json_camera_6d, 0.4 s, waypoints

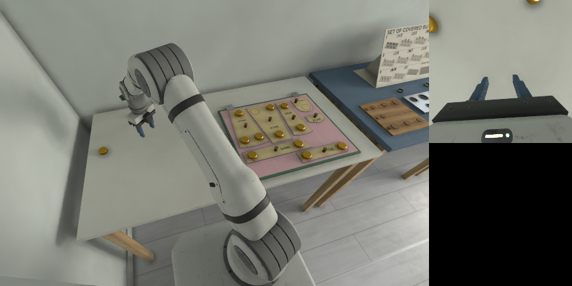R -303 -59 878, -3 61 79, 49 -68 55, 54. Base. Camera 718, 0 -62 -78
{"arm": {"position": [-0.303, -0.059, 0.878], "rotation": [-0.872, -0.405, 0.274, 0.488, -0.681, 0.546], "gripper": 0.054}, "base": [0.000, 0.000, 0.000]}

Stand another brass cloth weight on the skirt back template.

{"arm": {"position": [-0.451, -0.015, 0.845], "rotation": [-0.974, -0.182, 0.133, 0.225, -0.760, 0.609], "gripper": 0.054}, "base": [0.000, 0.000, 0.000]}
